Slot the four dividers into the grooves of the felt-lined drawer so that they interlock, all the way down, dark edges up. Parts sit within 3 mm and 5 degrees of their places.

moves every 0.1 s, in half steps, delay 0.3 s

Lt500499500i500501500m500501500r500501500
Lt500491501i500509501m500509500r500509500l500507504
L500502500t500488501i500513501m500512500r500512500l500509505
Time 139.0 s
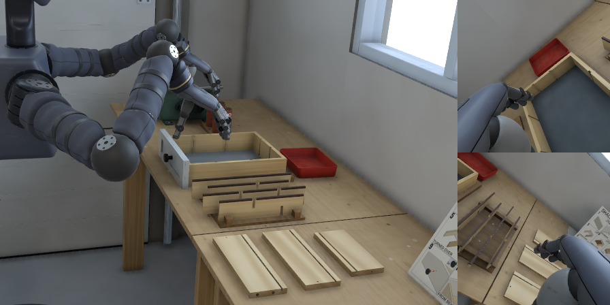C521 R488635631500600500595500530096t515488623i521606624m504606625r487607622l472604602e448624553 L482643750500600501405500470096t515512623i521394624m504394625r487393622l472396602e403632788

L500504500t500485501i500513501m500512500r500512500l501509504
Lt500487500i500512500m500512500r500512500l501510504
Lt500488500i500511500m500512500r500512500l500508502
Lt500487500i500510500m500512500r500512500l500513501
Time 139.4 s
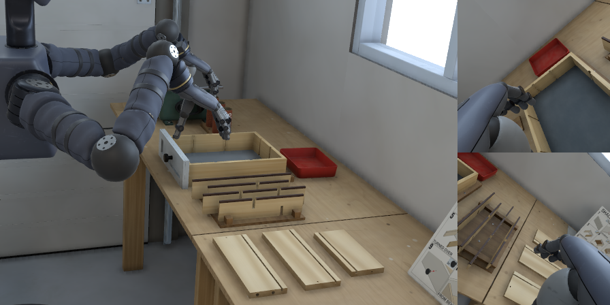C521 R488635631500600500595500530096t515488623i521606624m504606625r487607622l472604602e448624553 L482643750500600501405500470078t515499624i521408626m504406625r488405622l472405607e403633788

Lt500488500i500511500m500512500r500512500l500512500
Lt500490500i500512500m500512500r500512500l500511500 B500500499
Lt500491500i500513500m500512500r500512500l500512500 B500500493
Lt500491500m500512500r500512500l500512500 B500500482
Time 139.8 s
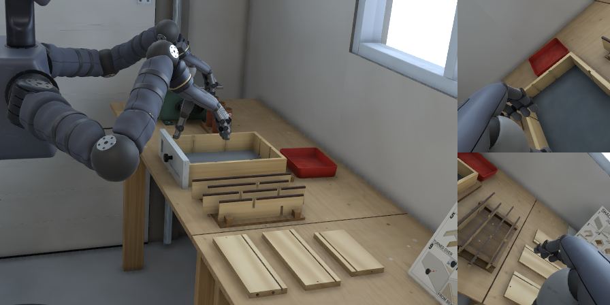C521 R488635631500600500595500530096t515488623i521606624m504606625r487607622l472604602e448624553 L482644750500600501405500470050t515485625i521420626m504419625r488419622l473418609e403633788

Lt500492500i500507500m500505500r500505500l500505500 B500500468
R499500496 L501498496t500496500m500504500r500504500l500503500 B500500457
Lt500499499 B500500447
R499500496 Lt500494498i500504498m500504499 B500500439
